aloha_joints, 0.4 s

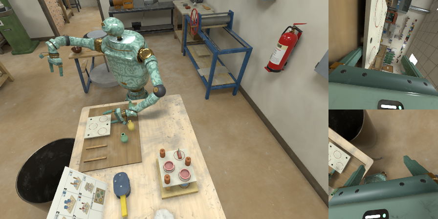R joints 116 76 -87 116 125 -111 81, 474 -375 1079, 34 -2 -94, -7 -100 -1, 110. L joints 72 46 -113 96 74 36 62, 522 99 818, 60 -79 -16, 10 -12 99, 108. Torso joints 281. Base. Camera 1108 934 1828, -61 -34 -72, -46 89 -3
[1.250, 0.809, -1.965, 1.682, 1.295, 0.624, 1.091, 0.98, 2.032, 1.323, -1.512, 2.031, 2.174, -1.940, 1.410, 1.00, 0.281, 0.000, 0.000, 0.000]

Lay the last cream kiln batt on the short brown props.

[1.218, 0.714, -1.952, 1.558, 1.183, 0.737, 1.154, 1.00, 2.030, 1.320, -1.512, 2.026, 2.173, -1.939, 1.407, 1.00, 0.280, 0.000, 0.000, 0.000]
